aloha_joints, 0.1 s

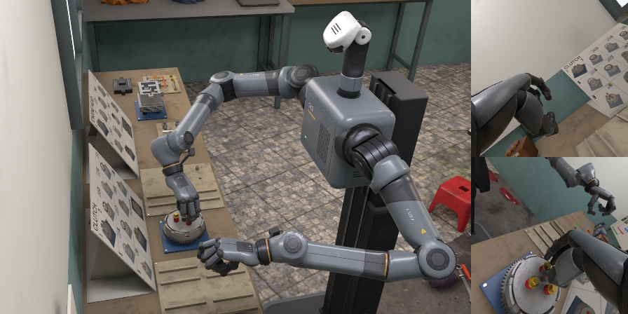R joints 62 49 -66 97 110 -62 -60, 515 -27 97, -2 5 -100, -32 94 6, 21, tips 17 28 123, 25 66 125, 6 65 125, -13 40 66. L joints -24 56 -3 129 -6 -19 57, 528 306 198, 64 -12 -75, -74 14 -66, 13, tips 17 -26 108, 26 -67 110, 6 -44 75, -13 -40 67. Torso joints 711. Base. Camera 731 1221 1154, -23 -80 -55, -97 25 4
[-0.417, 0.980, -0.057, 2.248, -0.102, -0.325, 0.994, 0.14, 0.017, -0.026, 0.108, 0.026, -0.067, 0.110, 0.006, -0.044, 0.075, -0.013, -0.040, 0.067, 1.083, 0.854, -1.150, 1.692, 1.928, -1.084, -1.052, 0.22, 0.017, 0.028, 0.123, 0.025, 0.066, 0.125, 0.006, 0.065, 0.125, -0.013, 0.040, 0.066, 0.711, 0.000, 0.000, 0.000]

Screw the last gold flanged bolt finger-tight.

[-0.418, 0.980, -0.055, 2.247, -0.101, -0.322, 0.994, 0.14, 0.017, -0.026, 0.108, 0.026, -0.067, 0.109, 0.006, -0.044, 0.075, -0.013, -0.040, 0.066, 1.154, 0.657, -1.128, 1.417, 2.011, -1.457, -1.498, 0.19, 0.017, 0.031, 0.123, 0.025, 0.064, 0.124, 0.006, 0.063, 0.123, -0.013, 0.041, 0.066, 0.711, 0.000, 0.000, 0.000]
